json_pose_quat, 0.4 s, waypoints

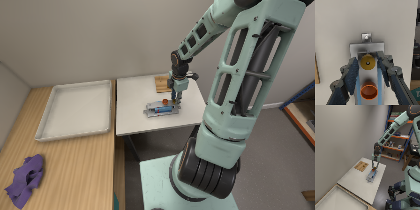R 421 -64 90, -2 -2 -100, -98 -18 2, 38. Base. Camera -10 122 713, 55 -10 -83, -19 -98 0
{"arm": {"position": [0.421, -0.064, 0.090], "rotation": [0.013, 0.769, -0.639, -0.002], "gripper": 0.038}, "base": [0.000, 0.000, 0.000]}

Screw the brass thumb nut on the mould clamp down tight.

{"arm": {"position": [0.421, -0.063, 0.089], "rotation": [0.012, 0.964, -0.266, -0.006], "gripper": 0.000}}
